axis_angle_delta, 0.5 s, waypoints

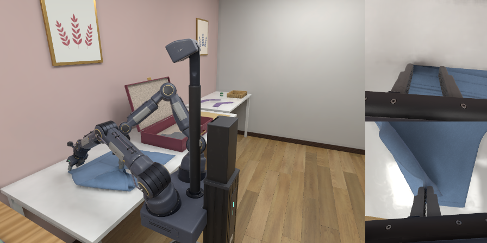R 408 46 885, 0 26 -97, 0 -97 -26, 2. L 772 100 814, 61 0 -79, 0 -100 0, 44. Base. Camera -432 832 1501, 47 -83 -31, -87 -48 -2

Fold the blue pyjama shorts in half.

right position: -0.1 0.1 -0.1; rotation: -0.99 -0.11 -0.05 0.8; gripper: 0.0
left position: 0.0 0.0 -1.7; rotation: -0.25 -0.86 -0.45 0.1
base: 0.0 0.1 0.0
